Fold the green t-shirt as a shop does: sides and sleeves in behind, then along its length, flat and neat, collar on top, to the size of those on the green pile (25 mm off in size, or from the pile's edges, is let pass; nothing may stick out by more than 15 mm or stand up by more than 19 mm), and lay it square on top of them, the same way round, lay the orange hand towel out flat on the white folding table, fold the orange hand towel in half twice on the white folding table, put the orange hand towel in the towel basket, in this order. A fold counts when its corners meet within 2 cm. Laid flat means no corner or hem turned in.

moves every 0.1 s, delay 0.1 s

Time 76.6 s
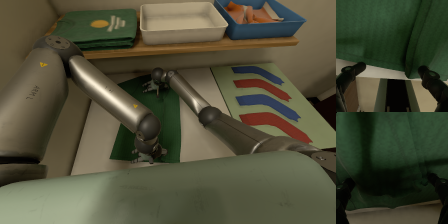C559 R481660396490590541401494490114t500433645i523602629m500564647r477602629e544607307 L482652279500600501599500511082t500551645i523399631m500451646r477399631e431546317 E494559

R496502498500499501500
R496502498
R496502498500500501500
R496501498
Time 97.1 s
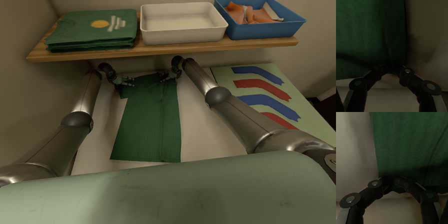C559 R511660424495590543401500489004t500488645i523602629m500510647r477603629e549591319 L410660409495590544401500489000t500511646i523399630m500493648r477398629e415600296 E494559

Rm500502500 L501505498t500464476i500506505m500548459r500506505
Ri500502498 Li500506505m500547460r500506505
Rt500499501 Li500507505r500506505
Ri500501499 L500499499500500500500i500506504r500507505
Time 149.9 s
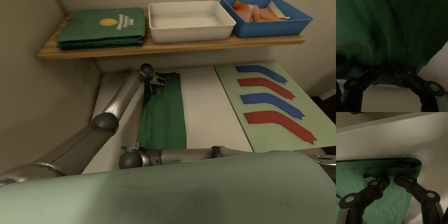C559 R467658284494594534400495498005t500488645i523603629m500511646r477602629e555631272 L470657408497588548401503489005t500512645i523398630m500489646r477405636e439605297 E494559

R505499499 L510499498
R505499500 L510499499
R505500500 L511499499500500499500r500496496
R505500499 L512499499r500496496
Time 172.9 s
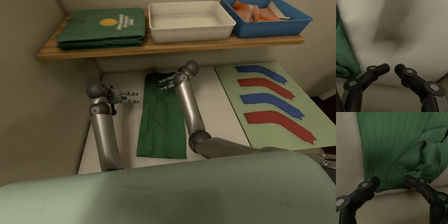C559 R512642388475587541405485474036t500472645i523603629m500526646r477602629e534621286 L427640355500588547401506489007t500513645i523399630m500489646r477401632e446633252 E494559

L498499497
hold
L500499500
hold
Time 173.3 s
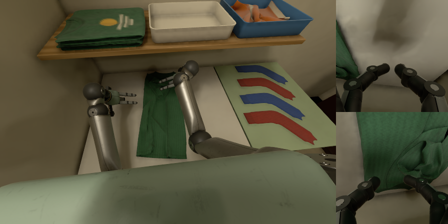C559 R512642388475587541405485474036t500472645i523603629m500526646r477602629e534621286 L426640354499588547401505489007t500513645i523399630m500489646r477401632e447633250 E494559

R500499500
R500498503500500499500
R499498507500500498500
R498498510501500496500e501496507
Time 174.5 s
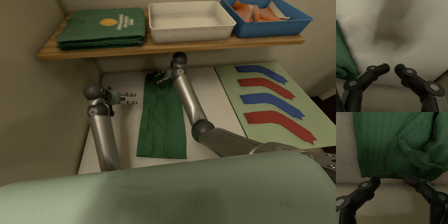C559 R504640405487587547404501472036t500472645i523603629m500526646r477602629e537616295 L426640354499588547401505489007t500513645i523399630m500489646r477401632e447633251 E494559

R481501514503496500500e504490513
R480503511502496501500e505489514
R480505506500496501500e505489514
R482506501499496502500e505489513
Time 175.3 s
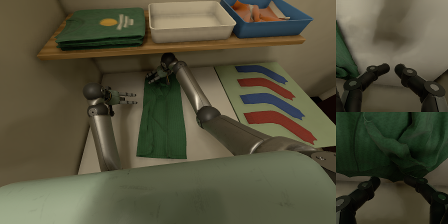C559 R488646410479587544408498461036t500472645i523603629m500526646r477602629e542606307 L426640354499588547401505489007t500513645i523399630m500489646r477401632e447633250 E494559

R495508488494498503500e503490510
R497507489495498502500e503490509
R499506489495498502500e503491508
R500505490495499501500e502492506
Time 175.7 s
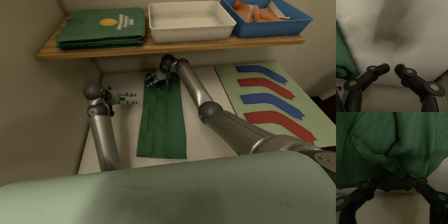C559 R486649405476590537409492459036t500472645i523603629m500526646r477602629e543603310 L426640354499588547401505489007t500513645i523399630m500489646r477401632e447633250 E494559

R501503493e501494505
R500501496498499501500
hold
R500499499500500500500
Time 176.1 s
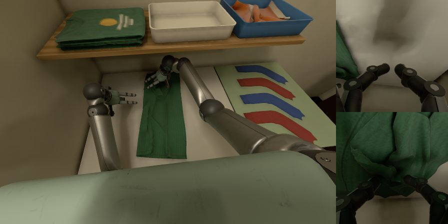C559 R486651403474591533410489459036t500472645i523603629m500526646r477602629e544601312 L426640354499588547401505489007t500513645i523399630m500489646r477401632e447633250 E494559

hold
hold
R500501498t500502500m500499500
R500505498t500505500m500496500
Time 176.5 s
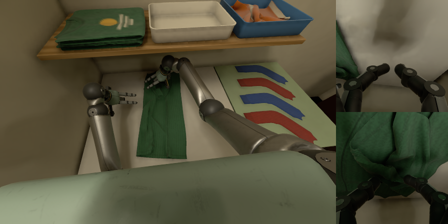C559 R486651403475591533409490459036t500472645i523603629m500526646r477602629e544602311 L426640354499588547401505489007t500513645i523399630m500489646r477401632e447633250 E494559

R500508498
R500508498t500503499m500495499
R499508498t500512496i500496503m500482494r500496504
R500508499t500501500i500499500m500499500r500501500
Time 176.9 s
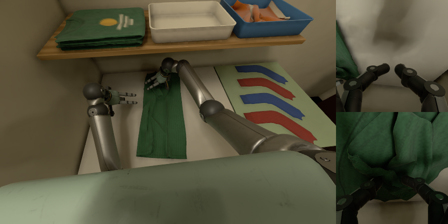C559 R486654403475591533409490459027t500477645i523603629m500521646r477602629e545602311 L426640354499588547401505489007t500513645i523399630m500489646r477401632e447633250 E494559

R500508498t500507498i500498502m500492498r500498502
R500506498t500496502i500503498m500508503r500501499
R500503499
hold
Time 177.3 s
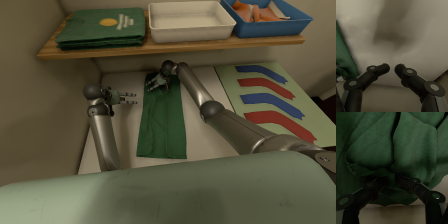C559 R485658403475591533409490459020t500480644i523603629m500518646r477601631e545603311 L426640354499588547401505489007t500513645i523399630m500489646r477401632e447633250 E494559

Rr500502498
hold
Rt500501500m500499500
Rt500505500m500496500
hold
Rt500505500m500496500
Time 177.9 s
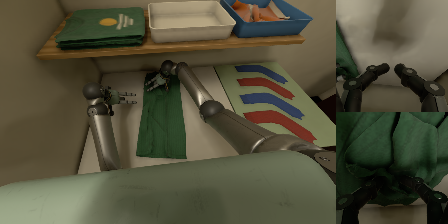C559 R485658403475591533409490459021t500480645i523603629m500519646r477600631e545603311 L426640354499588547401505489007t500513645i523399630m500489646r477401632e447633250 E494559

Rt500505500m500496500
Rt500505500m500496500
Rt500505500m500496500
Rt500505500m500496500
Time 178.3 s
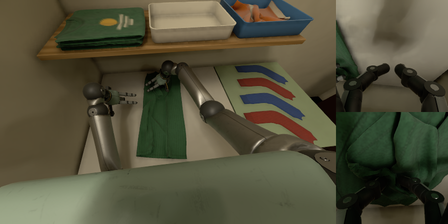C559 R485658403475591533409490459013t500485645i523603629m500515646r477600631e545603311 L426640354499588547401505489007t500513645i523399630m500489646r477401632e447633250 E494559

Rt500505500m500496500
Rt500505500m500496500
Rt500505500m500495500
Rt500505500m500495500
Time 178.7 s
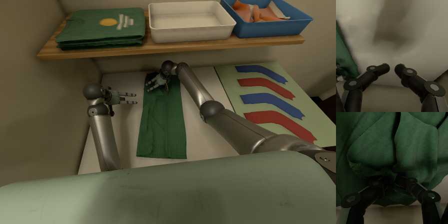C559 R485658403475591533409490459003t500490645i523603629m500510646r477600631e545603311 L426640354499588547401505489007t500513645i523399630m500489646r477401632e447633250 E494559

Rt500506500m500495500
Rt500506499m500494499
Rt500505499m500493499
Rt500514493i500498501m500481491r500501499
Rt500526485i500496504m500464477r500499501
Rt500536475i500494505m500452460r500495504
Ri500494505r500493505
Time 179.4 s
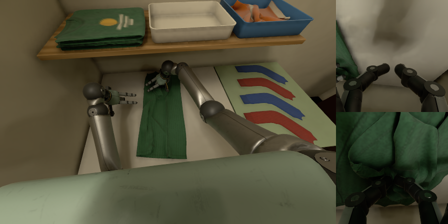C559 R485658403475591533409490459000t500492646i523600631m500509648r477599633e545603311 L426640354499588547401505489007t500513645i523399630m500489646r477401632e447633250 E494559

Ri500494505r500493505
Ri500494505r500493505
Ri500493505r500493504
Rr500493504
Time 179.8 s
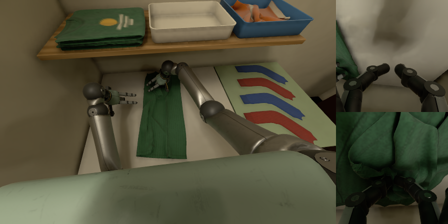C559 R485658403475591533409490459000t500492646i523594637m500509647r477591638e545603311 L426640354499588547401505489007t500513645i523399630m500489646r477401632e447633250 E494559

Rr500494503
Ri500496502r500494503
Ri500496502r500494503
Ri500496502r500494503
Ri500495503
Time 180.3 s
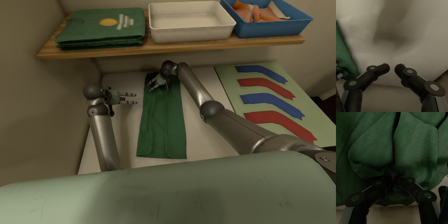C559 R485658403475591533409490459000t500492646i523586641m500509647r477582643e545603311 L426640354499588547401505489007t500513645i523399630m500489646r477401632e447633250 E494559

Ri500495502
Ri500496502
hold
Ri500497501
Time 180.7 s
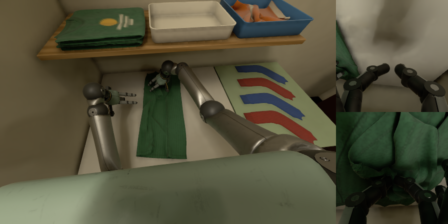C559 R485658403475591533409490459000t500492646i523578645m500509647r477578645e545603311 L426640354499588547401505489007t500513645i523399630m500489646r477401632e447633250 E494559

Rr500499500
hold
R502496499500500501500
R505493500
R507491502
R507490502500501501500
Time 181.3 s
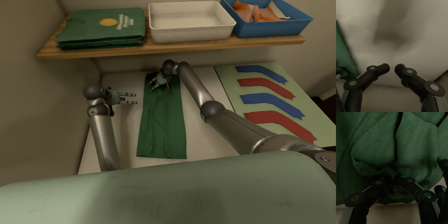C559 R487656403474591533409489459000t500492646i523578645m500509647r477577645e546603311 L426640354499588547401505489007t500513645i523399630m500489646r477401632e447633250 E494559

R507490502
R508491502500500501500
R507491502
R506492501
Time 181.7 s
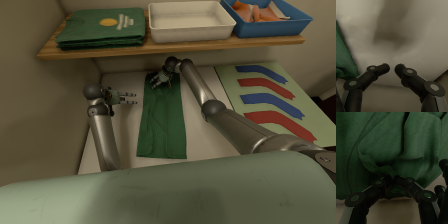C559 R490652405473590533409488460000t500492646i523578645m500509647r477577645e547602312 L426640354499588547401505489007t500513645i523399630m500489646r477401632e447633250 E494559

R503494500
hold
hold
hold
R505499501
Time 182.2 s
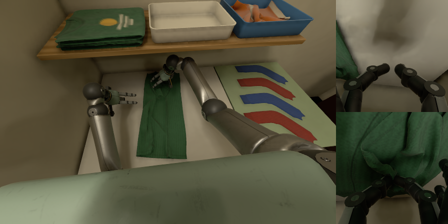C559 R491651405473590533409488459000t500492646i523578645m500509647r477577645e547601312 L426640354499588547401505489007t500513645i523399630m500489646r477401632e447633250 E494559

R509499503
R512500505501500501500
R512501505
R513502505
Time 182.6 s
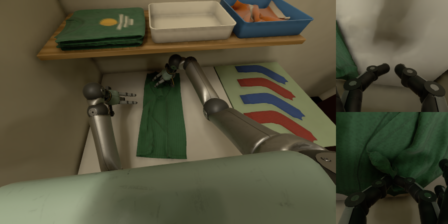C559 R494651407472590534410487459000t500492646i523578645m500509647r477577645e549601312 L426640354499588547401505489007t500513645i523399630m500489646r477401632e447633250 E494559

R514502505
R514502505
R513503505
R512504505
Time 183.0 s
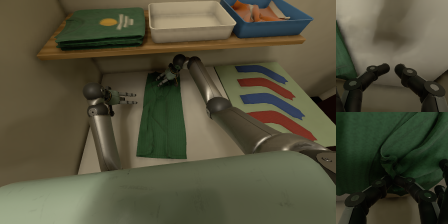C559 R501653410472590534410487459000t500492646i523578645m500509647r477577645e552600314 L426640354499588547401505489007t500513645i523399630m500489646r477401632e447633250 E494559

R511505504
R510505503
R509504503
R505502501
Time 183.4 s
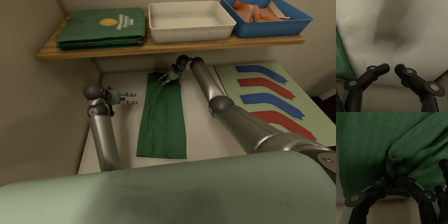C559 R504655412472590534410487459000t500492646i523578645m500509647r477577645e554599314 L426640354499588547401505489007t500513645i523399630m500489646r477401632e447633250 E494559

hold
R501499499
hold
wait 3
R496492498502501501500
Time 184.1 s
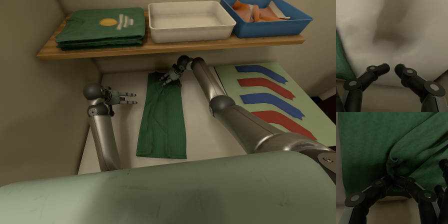C559 R505656412472590534410487459000t500492646i523578645m500509647r477577645e554599315 L426640354499588547401505489007t500513645i523399630m500489646r477401632e447633250 E494559

R493486498505501501500
R491485497506500502500
R491486497505500502500
R490485498505501502500
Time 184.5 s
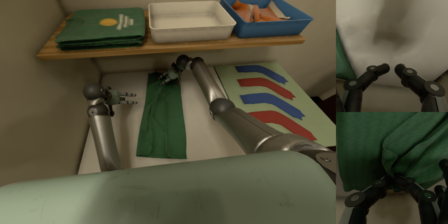C559 R502651412470587540410488459000t500492646i523578645m500509647r477577645e555603312 L426640354499588547401505489007t500513645i523399630m500489646r477401632e447633250 E494559

R489484498506501503500
R489484498506501503500
R488484497506501503500
R487484498507501503500
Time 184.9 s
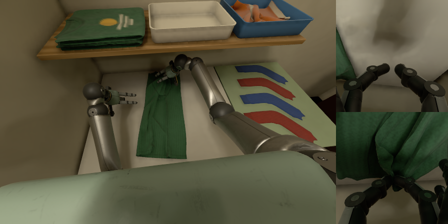C559 R497644412468582547409488460000t500492646i523578645m500509647r477577645e556606309 L426640354499588547401505489007t500513645i523399630m500489646r477401632e447633250 E494559

R487484498507501503500
R485484497507501503500
R484482497508501503500
R483483497508500504500
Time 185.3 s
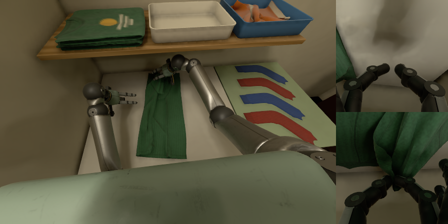C559 R491637411465575556409488460000t500492646i523578645m500509647r477577645e557609306 L426640354499588547401505489007t500513645i523399630m500489646r477401632e447633250 E494559

R483484497508501504500
R482484498508501503500
R481485498508501503500e499504496
R480487498508501504500
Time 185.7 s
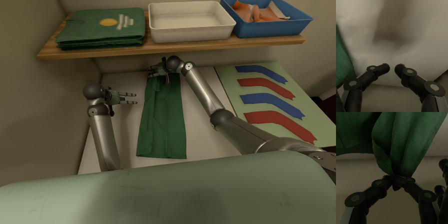C559 R483630411462566565409489459000t500492646i523578645m500509647r477577645e557611305 L426640354499588547401505489007t500513645i523399630m500489646r477401632e446633250 E494559

R480489497506501503500
R480489497505501502500
R478489497504500502500
R478490497504500501500
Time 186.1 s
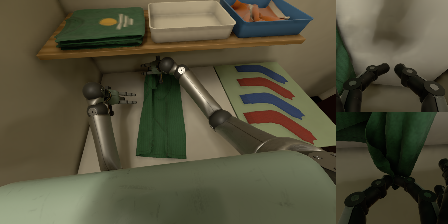C559 R474626410461559571409488460000t500493646i523578645m500509647r477577645e555610305 L426640354499588547401505489007t500513645i523399630m500489646r477401632e446633251 E494559

R479492498503500501500
R480494497503500501500
R481496497503501501500
R482498498
